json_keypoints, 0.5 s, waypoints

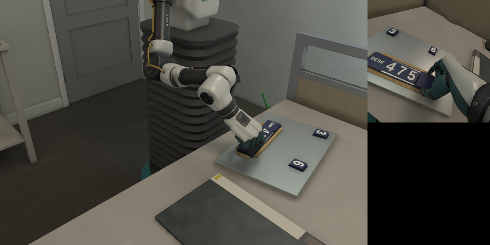R 529 -319 794, -9 31 -95, 99 14 -5, 29, tips 15 15 124, 15 74 125, 7 44 67, -10 42 59, -22 41 53. Base. Camera 1008 -1117 1419, -59 62 -52, 72 69 0
{"arm": {"points": [539.9, -355.9, 907.9, 504.5, -322.1, 795.7, 552.8, -315.4, 793.0], "thumb": [15.5, 14.8, 124.0], "index": [14.5, 73.7, 125.2], "middle": [6.5, 43.6, 66.6], "ring": [-10.4, 41.6, 59.0], "little": [-21.6, 40.7, 53.1]}, "base": [0.0, 0.0, 0.000]}

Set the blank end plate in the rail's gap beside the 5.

{"arm": {"points": [542.8, -353.5, 901.8, 514.4, -318.6, 789.2, 548.7, -313.3, 787.5], "thumb": [15.6, 20.7, 123.8], "index": [15.2, 67.5, 124.3], "middle": [6.5, 43.6, 66.5], "ring": [-10.5, 41.8, 58.9], "little": [-21.4, 40.7, 53.0]}, "base": [-0.8, -0.3, 0.000]}
